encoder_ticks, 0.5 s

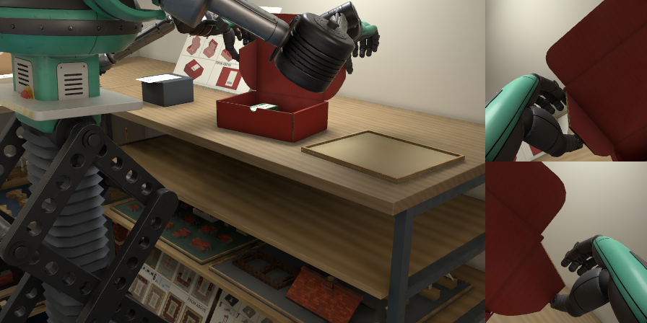R joints 52 39 -53 89 33 -31 28, 667 -116 992, 48 20 -85, 78 34 52, 43, tips 19 18 125, 21 77 125, 4 77 125, -13 77 122, -27 79 109. L joints 17 25 -25 119 -14 -61 42, 567 162 998, 57 5 -82, -82 -5 -57, 45, tips 20 -15 124, 21 -76 125, 4 -76 125, -13 -77 122, -28 -79 109. Torso joints 306. Base. Camera -433 -971 1205, 62 71 -32, 75 -66 -1
2645,2491,1449,3059,2420,1691,2361,43,19,18,125,21,77,125,4,77,125,-13,77,122,-27,79,109,2246,2331,1762,3397,1884,1359,2524,45,20,-15,124,21,-76,125,4,-76,125,-13,-77,122,-28,-79,109,306,0,0,2048

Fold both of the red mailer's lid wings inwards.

2645,2491,1450,3059,2418,1690,2362,44,17,18,125,21,76,125,4,77,125,-13,78,122,-27,79,110,2324,2302,1748,3304,1932,1394,2493,43,17,-18,124,21,-76,125,4,-76,126,-13,-77,122,-28,-79,109,306,0,0,2048
